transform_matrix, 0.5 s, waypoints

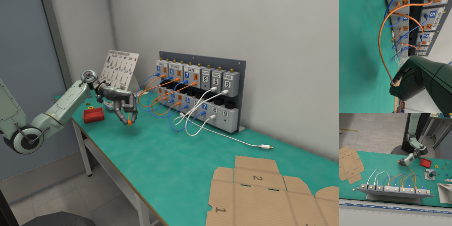R 508 96 828, 9 -77 -63, 100 6 8, 2, tips 19 40 148, 22 70 150, 8 53 78, -14 50 70. Base. Camera 516 -690 1194, 19 89 -41, 97 -23 -5
matrix: 0.022 0.996 0.092 0.508 0.637 0.057 -0.769 0.096 -0.771 0.075 -0.633 0.828; gripper: 0.002; thumb: 0.019 0.040 0.148; index: 0.022 0.070 0.150; middle: 0.008 0.053 0.078; ring: -0.014 0.050 0.070
base: 0.000 0.000 0.000

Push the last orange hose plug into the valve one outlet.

matrix: -0.218 0.908 0.358 0.488 0.592 0.415 -0.692 0.174 -0.776 0.061 -0.628 0.835; gripper: 0.000; thumb: 0.020 0.052 0.145; index: 0.024 0.059 0.146; middle: 0.008 0.054 0.076; ring: -0.014 0.052 0.067
